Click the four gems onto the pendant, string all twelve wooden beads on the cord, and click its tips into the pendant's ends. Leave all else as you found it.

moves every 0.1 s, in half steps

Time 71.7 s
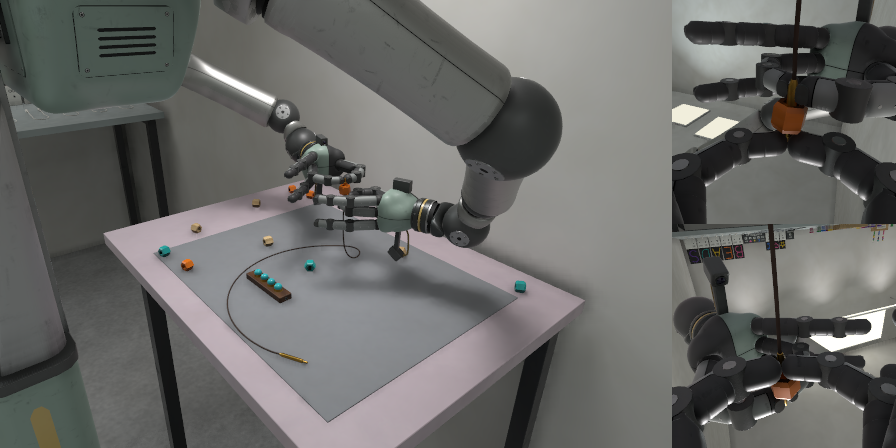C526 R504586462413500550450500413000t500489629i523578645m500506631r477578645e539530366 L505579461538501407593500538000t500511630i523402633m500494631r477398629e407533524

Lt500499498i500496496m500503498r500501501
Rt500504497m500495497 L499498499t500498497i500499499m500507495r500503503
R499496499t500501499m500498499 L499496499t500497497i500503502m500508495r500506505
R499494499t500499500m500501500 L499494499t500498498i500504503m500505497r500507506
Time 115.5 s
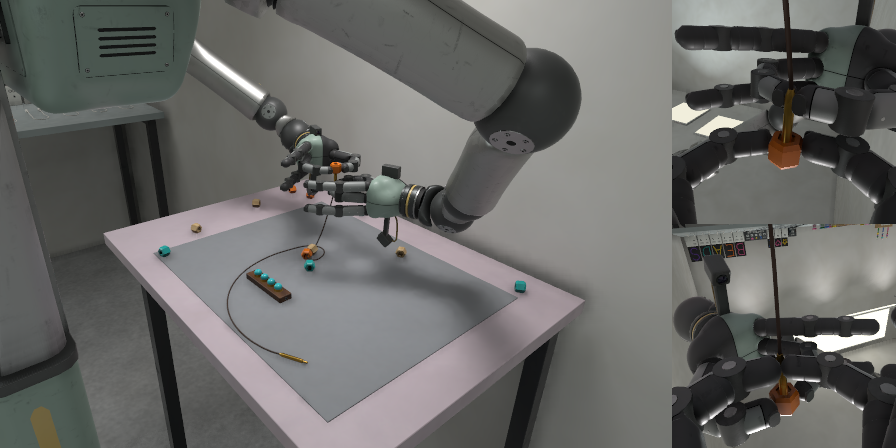C526 R499582467414500551449500414000t500489629i523578645m500506631r477578645e543523368 L502575464537502407593501537016t500520629i523400632m500486631r477403634e406522531

L497500500
Lm500501499
L499500499t500499500m500501500r500499499
L499502499t500501500m500499500r500499500
hold
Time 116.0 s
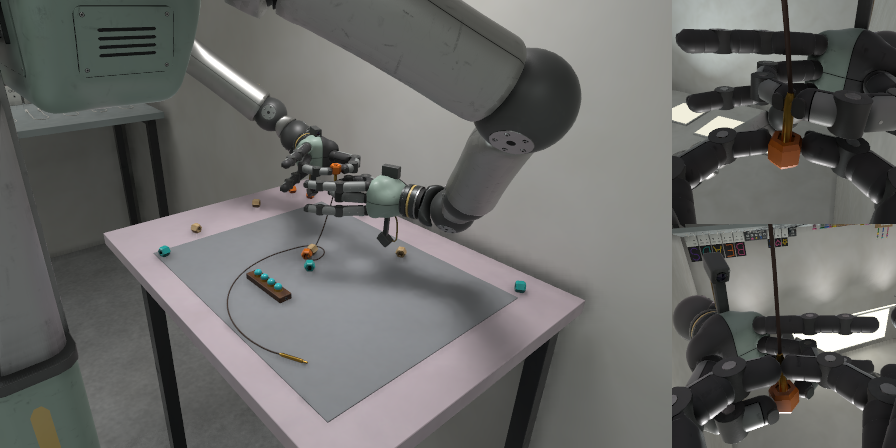C526 R499582467414500551449500414000t500489629i523578645m500506631r477578645e543523368 L502576464537502407593501537018t500520629i523400632m500485632r477403634e406522531

Lt500502500m500499500r500499499
Lm500499500r500500501
Lt500503500m500497500r500499500
Li500499499m500495500r500499499
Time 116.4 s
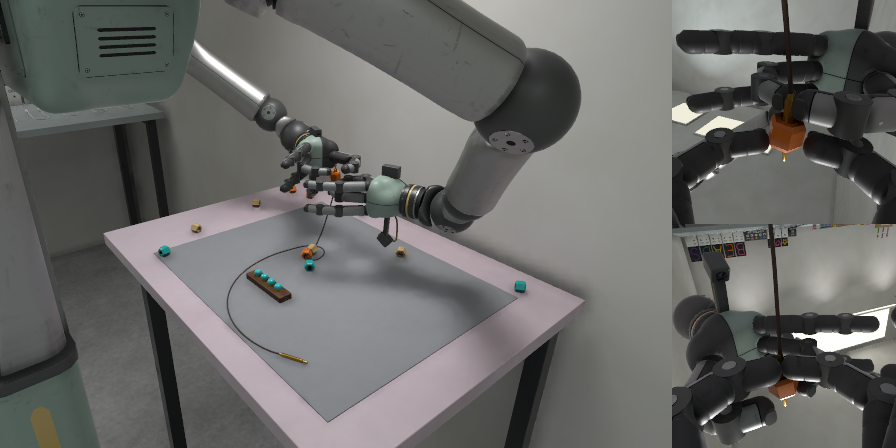C526 R499582467414500551449500414000t500489629i523578645m500506631r477578645e543523368 L502576464537502407593501537022t500522629i523400632m500483632r477402634e406522531

Lt500501500i500498498m500496499r500497497
Lr500496496
Lt500499500i500498498r500496497
L497498500t500496500m500503500
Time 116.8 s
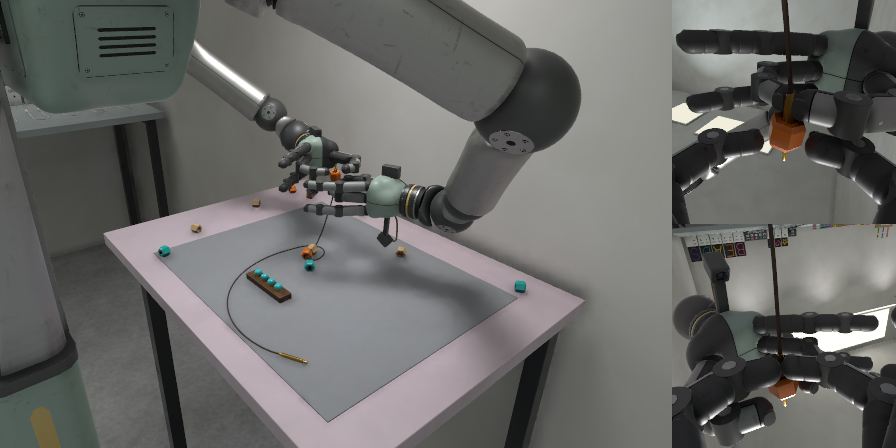C526 R499582467414500551449500414000t500489629i523578645m500506631r477578645e543523368 L502576464537502407593501537025t500522629i523398630m500480631r477398630e406522531

L494494505t500494500m500505500
L492488510499500499500m500505500
L493490507t500496500m500505500
Lt500497500m500505500
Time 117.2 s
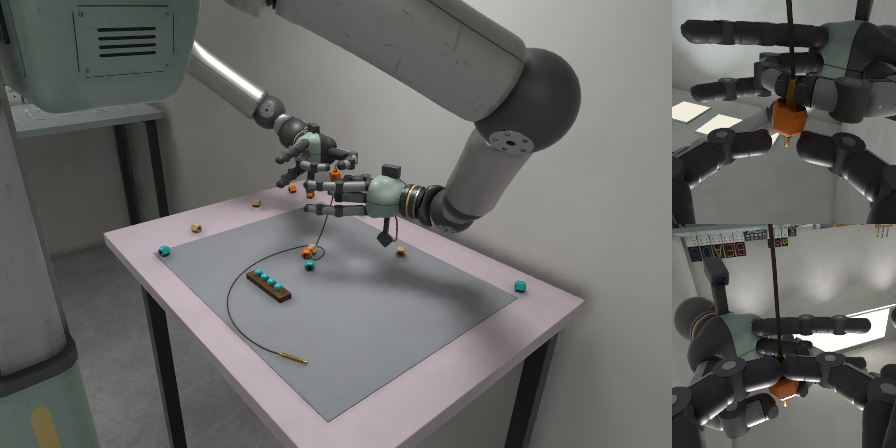C526 R499582467414500551449500414000t500489629i523578645m500506631r477578645e543523368 L500574466537501407593500537014t500517629i523398629m500485631r477398629e405522532

Lt500497500m500505500
Lt500497500m500505500
Lt500496500m500505500
Lt500496499m500505499
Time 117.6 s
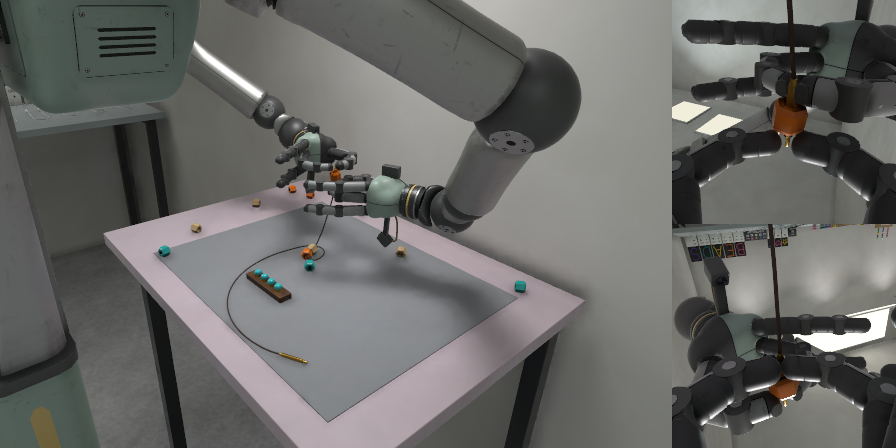C526 R499582467414500551449500414000t500489629i523578645m500506631r477578645e543523368 L501574466537501407593500537005t500514630i523398629m500491631r477398629e405522532

Lt500495499m500505499
Lt500495499m500504500
hold
Lt500500499m500502499
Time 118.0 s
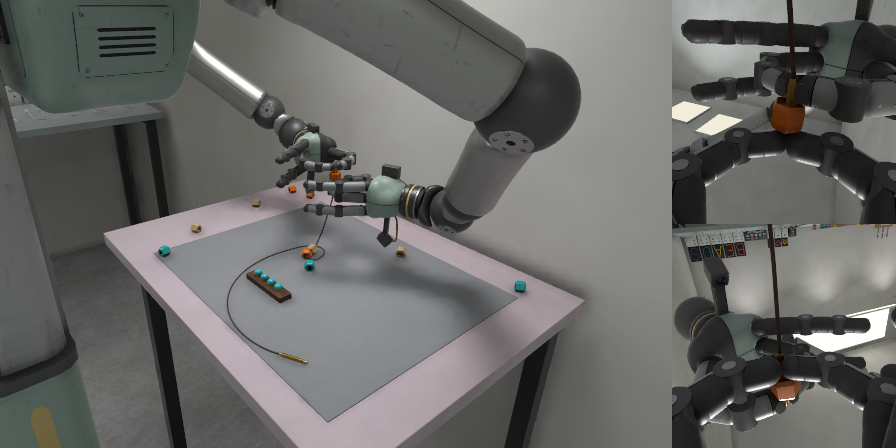C526 R499582467414500551449500414000t500489629i523578645m500506631r477578645e543523368 L500574466537501407593500537000t500510630i523398629m500494631r477398629e405522532

Rm500494497 Lt500499498i500503503m500505496r500502502
R499496499t500502499m500498499 L499496499t500497497i500506505m500507495r500506505
R497494500t500499500m500501500 Li500506505r500507505
L500496500i500506505r500506505
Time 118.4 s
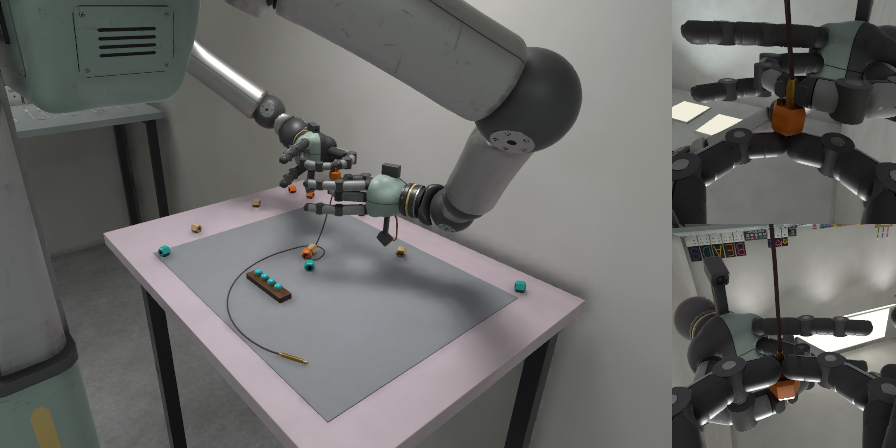C526 R499581467414500551449500414000t500489629i523578645m500506631r477578645e543523368 L501574466537501407593500537000t500511628i523403634m500495630r477404635e405522532

Rt500499500m500501500 Lt500498499i500506505m500504498r500506505
R499498499t500498500m500502500 Li500507505r500507505
Rt500497500m500503500 Lr500502501
Rt500494500i500507497m500508500r500507497 Li500502501
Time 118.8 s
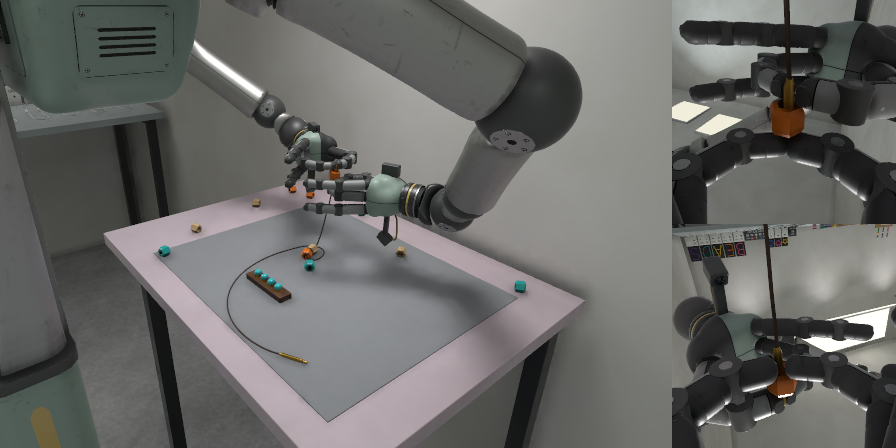C526 R499581467414500551449500414005t500486629i523578645m500509631r477578645e543523368 L501574466537501407593500537000t500510628i523410639m500496630r477409638e405522532

Rt500491500i500515492m500511500r500515491 L496498498i500502501r500501500
Rt500491501i500519489m500511500r500516491
Rt500494500i500516489m500507500r500515490 Lr500504502
Rt500498500r500510492 L499498499
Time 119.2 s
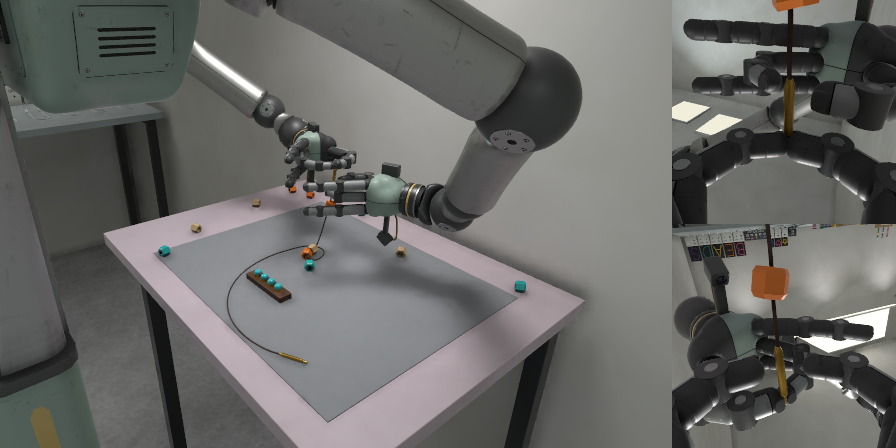C526 R499581467414500551449500414025t500478629i523598633m500520631r477598634e543523368 L500574466537501407593500537000t500510628i523411640m500496630r477412639e405521532

Ri500506495r500506495
hold
Ri500502498
Rr500503497
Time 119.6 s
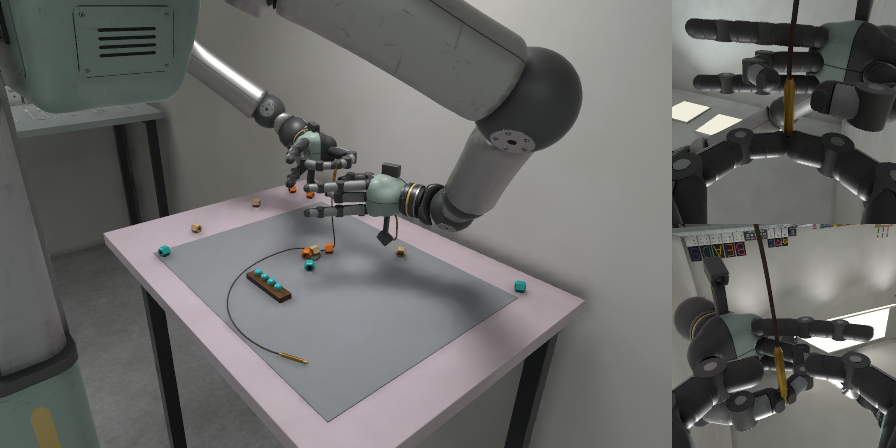C526 R499581467414500551449500414025t500478629i523601631m500521631r477601630e543523368 L501574466537501407593500537000t500510628i523411640m500496630r477413640e405521532

Rt500501500i500501499m500499500
R496498501t500505500m500495500 L497496503489500497500
R493500507 L495494507476500494500
R493500507t500504500m500495500 L495498507478500493500
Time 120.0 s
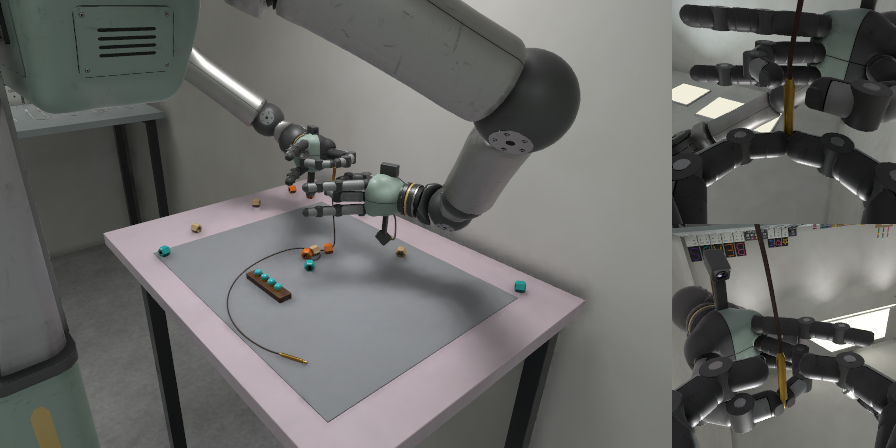C526 R498581468414500551449500414018t500482629i523601631m500517631r477600632e543523368 L500573467537490408593502537000t500510628i523411640m500496630r477413640e404526530

R494498503t500503500m500495500
Rt500503500m500495500
Rt500503500m500495500
Rt500504500m500495500
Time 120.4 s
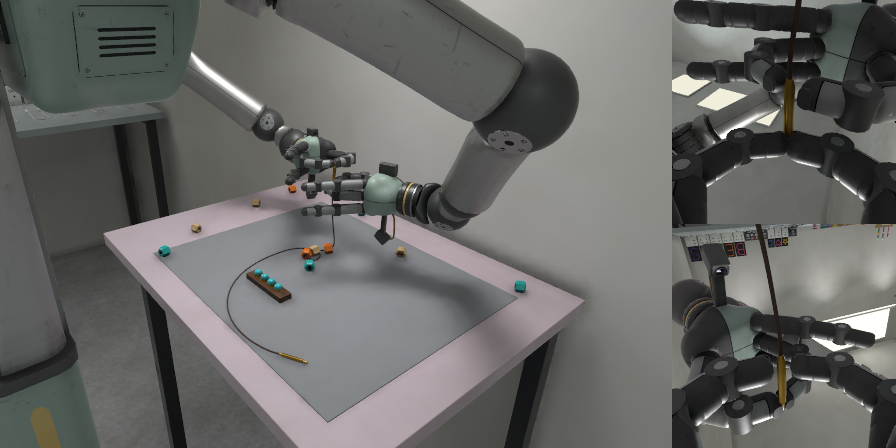C526 R498581468414500551449500414009t500484629i523601631m500511631r477600632e543524369 L500573467537487408593502537000t500510628i523411640m500496630r477413640e404528528

Rt500504500m500495500
Rt500504500m500495500
Rt500504500m500495500
Rt500505500
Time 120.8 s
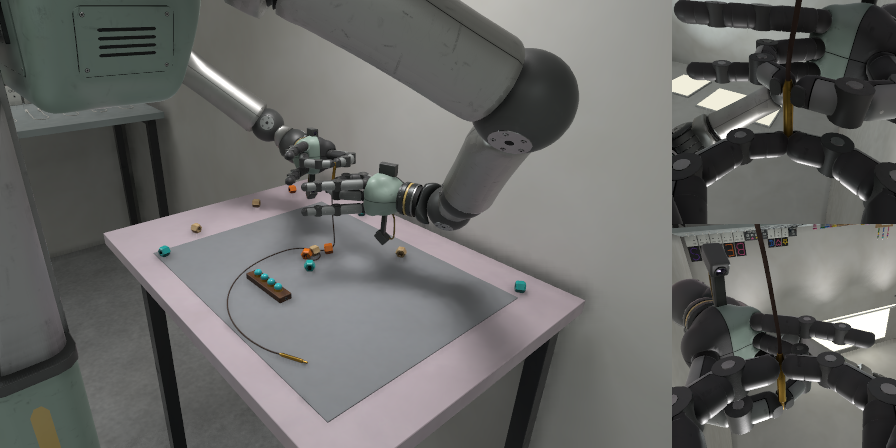C526 R498581468414500551449500414000t500488630i523601631m500506631r477600632e543524369 L500573467537488408593502537000t500510628i523411640m500496630r477413640e404528528

Rt500501498m500498498
Rt500502497i500499500m500495496r500501499
Rt500503497i500496503m500493495r500497502
Rt500505497i500495504m500492495r500495504
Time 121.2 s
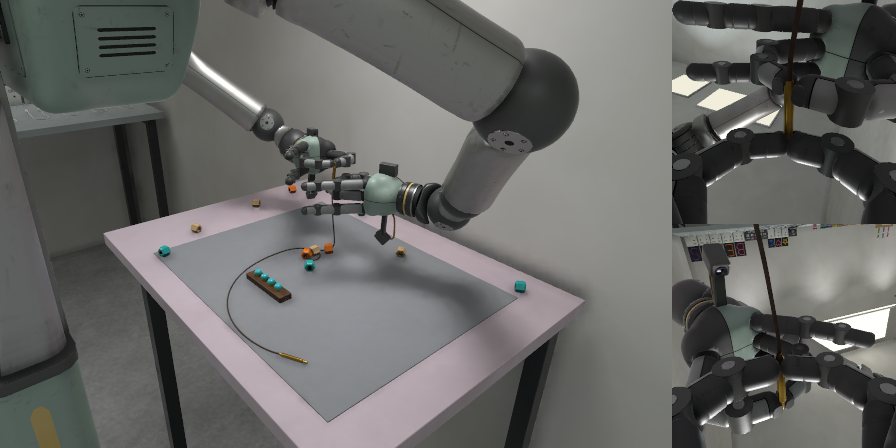C526 R498581468414500551449500414000t500488629i523595635m500506631r477596635e543524369 L500573467537488408593502537000t500510628i523411640m500496630r477413640e404528528

Ri500495503r500495504
Ri500497502m500492495r500496503
Ri500498501r500497502 L499496499t500499500m500502498
R499496499 L499494499t500499500m500501500
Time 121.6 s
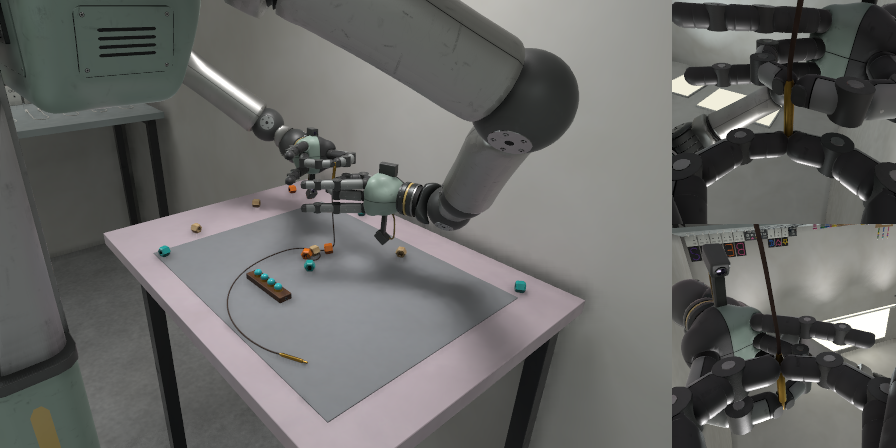C526 R498581468414500551449500414000t500488629i523587641m500506631r477590639e543524369 L500573467537488408593502537000t500511629i523411640m500496630r477413640e404528528

R499494499 L499494499t500501500m500499500
Ri500503498r500498501
Lt500502500m500498500
Rr500497502 Lt500504500i500495497m500494500r500494497
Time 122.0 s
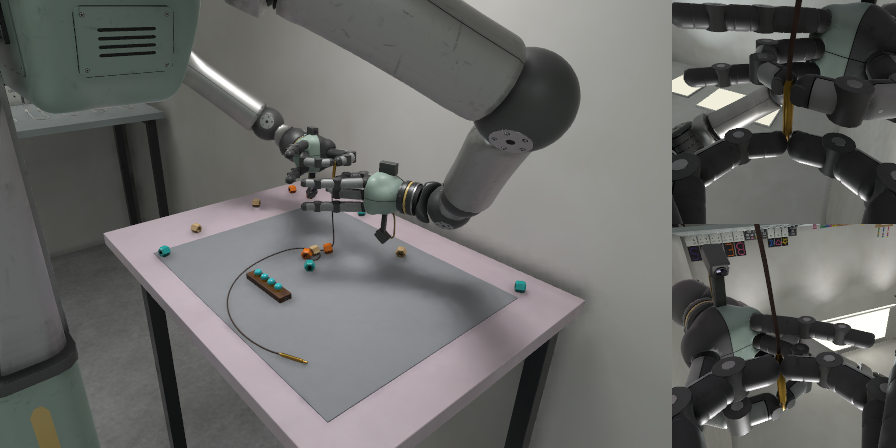C526 R498581468414500551449500414000t500488629i523586642m500506630r477588641e543523368 L500573467537488408593502537000t500512629i523411639m500494630r477412640e404528528

Rr500496502 Lt500507500i500491493m500491500r500491494
Lt500510500i500490492m500489500r500489492
L496498501t500511500i500491493m500488500r500491493
Ri500503498r500497501 L491500511t500511501m500489500
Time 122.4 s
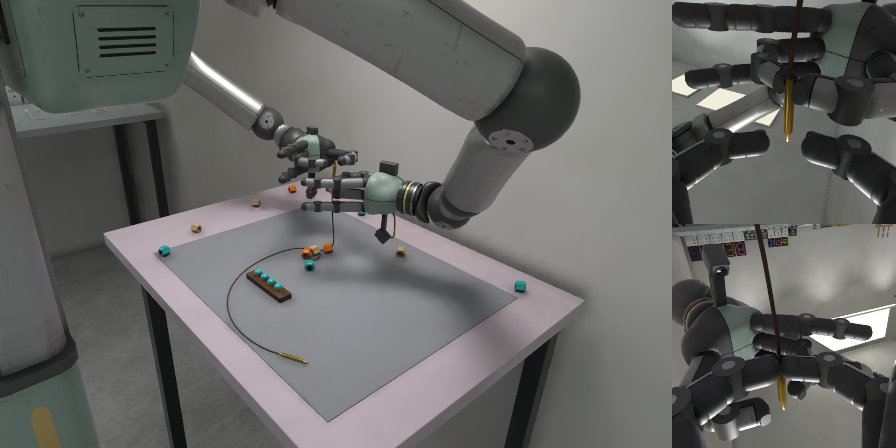C526 R498581468414500551449500414000t500488629i523586642m500506631r477584643e543523368 L500573468537487408593502537023t500522629i523400631m500481630r477400631e404528529

Rr500496502 L487502525t500507501r500497497
L481506539t500503500i500499499
R502498493r500496502 L475514538511500503500r500499499
R515496478 L471532513542502511500
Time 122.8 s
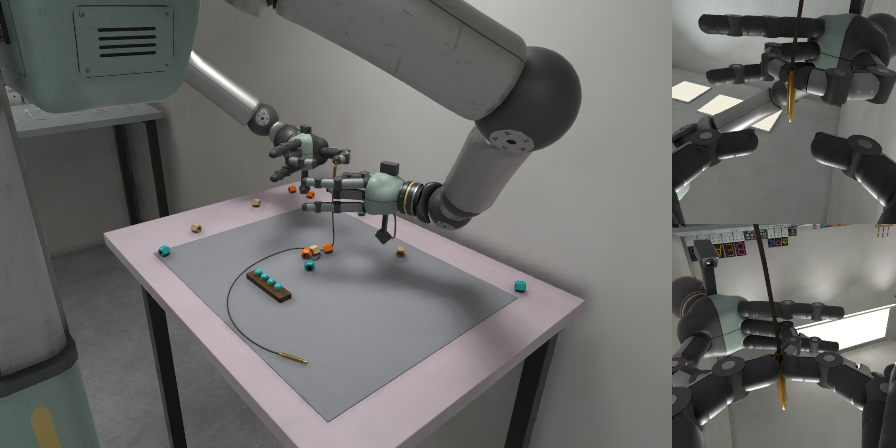C526 R499580467414500551449500414000t500488629i523586642m500506631r477579645e543523368 L496576475537495407593501537033t500526629i523398630m500476630r477398629e402525530

R532496461 L473546484570504518500
R547494442 L479546462584506521500
R555492429 L486540445587510522500
R558492429 L490536444587512524500
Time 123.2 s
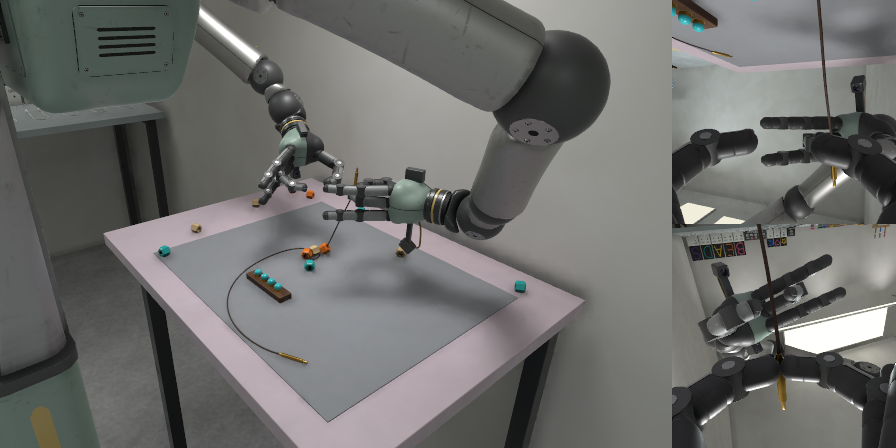C526 R510579455414500551449500414000t500488629i523586642m500506631r477578645e545519360 L492587467528554421595494530033t500526629i523398629m500476630r477398629e407502538

R551494438 L490538447585514526500e613416479
R541496450 L491540449586518527500e653426449
R527496465 L493544453585518529500e672452416
R512496481 L495552456579518528500e670500387
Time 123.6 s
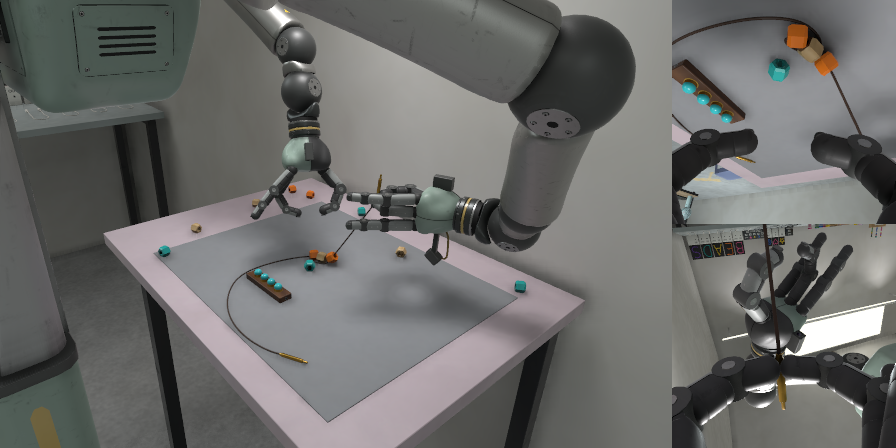C526 R518579445414500551449500414000t500488629i523586642m500506631r477578645e546516354 L489597457506594467599499515033t500526629i523398629m500476630r477398629e436487528

L499556463567516526500e640548377
R496498501500498500500 L499556474549510518500e596560395
L498548486530506513500e564544416
L496528496515502508500
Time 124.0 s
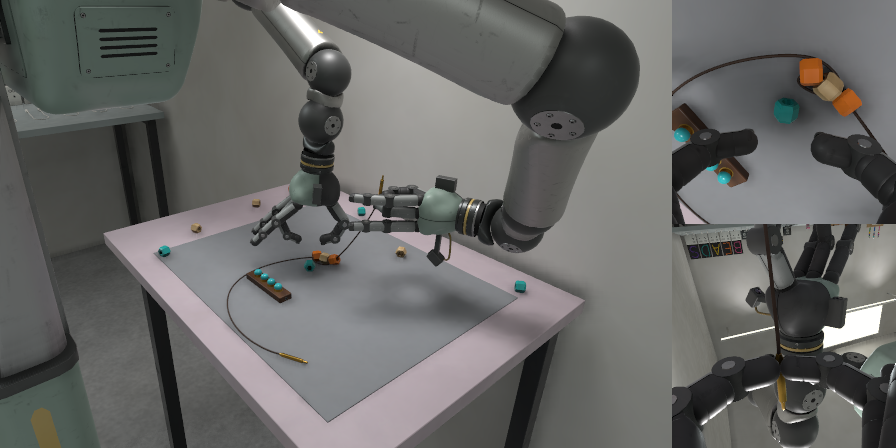C526 R518579445413500550450500413000t500488629i523586642m500506630r477578645e546516355 L489608453491600499599509508033t500526629i523398629m500476630r477398629e458497507

L497506497504500502500
hold
L497500497
hold
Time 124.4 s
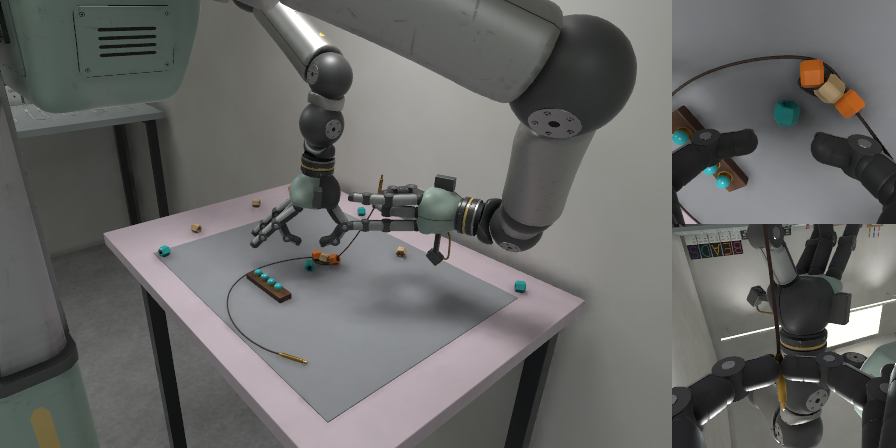C526 R518579445413500550450500413000t500488629i523586642m500506630r477578645e546516355 L489609453491600500599509509033t500526629i523398629m500476630r477398629e459497505

hold
L497500500
R496498501 L496502498
hold
